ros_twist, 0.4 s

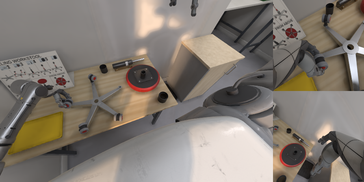R 507 -416 1249, 0 0 -100, 100 0 0, 104, tips 9 -10 133, 26 112 135, 7 113 135, -11 43 72. L 589 270 791, -46 -17 -87, -88 19 43, 46, tips 13 -18 134, 25 -80 135, 7 -80 135, -11 -47 60. Base. Head -25 57. Camera 118 -30 1412, 49 -23 -84, -42 -91 0

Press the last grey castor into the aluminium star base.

right_twist: {linear: {x: 0.000, y: 0.001, z: 0.000}, angular: {x: 0.00, y: 0.00, z: 0.00}}
right_gripper: {position: 0.104}
right_thumb: {thumb_x: 0.000, thumb_y: 0.000, thumb_z: 0.000}
right_index: {index_x: 0.000, index_y: 0.000, index_z: 0.000}
right_middle: {middle_x: 0.000, middle_y: 0.000, middle_z: 0.000}
right_ring: {ring_x: 0.000, ring_y: 0.000, ring_z: 0.000}
left_twist: {linear: {x: -0.069, y: 0.027, z: -0.027}, angular: {x: -0.23, y: -0.12, z: -0.65}}
left_gripper: {position: 0.031}
left_thumb: {thumb_x: 0.000, thumb_y: 0.000, thumb_z: 0.000}
left_index: {index_x: 0.000, index_y: 0.000, index_z: 0.000}
left_middle: {middle_x: 0.000, middle_y: 0.000, middle_z: 0.000}
left_ring: {ring_x: 0.000, ring_y: 0.000, ring_z: 0.000}
cmd_vel: {linear: {x: 0.000, y: 0.000}, angular: {z: 0.000}}
head: {pan: 0.00, tilt: 0.00}
